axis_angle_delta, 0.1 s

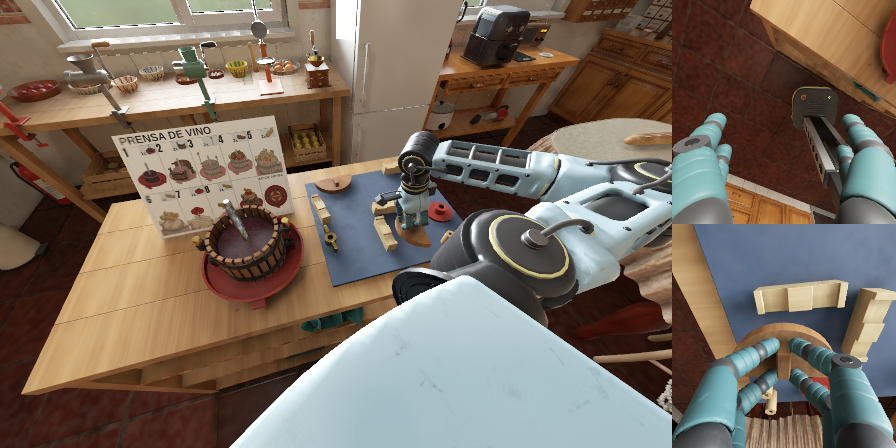R 244 -469 101, -10 -14 -98, 83 -55 0, 8, tips 19 -12 131, 19 12 131, -19 12 131, -19 -13 131. L 327 307 345, 0 0 -100, 0 -100 0, 112, tips 19 66 131, 19 -66 131, -19 -66 131, -19 66 131. Base. Head -44 52. Camera 105 -53 584, 44 -43 -79, -69 -72 0

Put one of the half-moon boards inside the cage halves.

right position: 3.1 5.0 3.8; rotation: 0.01 0.01 1.00 4.5; gripper: 0.0; thumb: 0.0 1.2 -0.5; index: 0.0 -1.9 -0.9; middle: 0.0 -1.9 -0.9; ring: 0.0 1.8 -0.8
left position: 0.0 0.0 0.0; rotation: -0.91 -0.41 0.05 0.1
base: 0.0 0.0 0.0
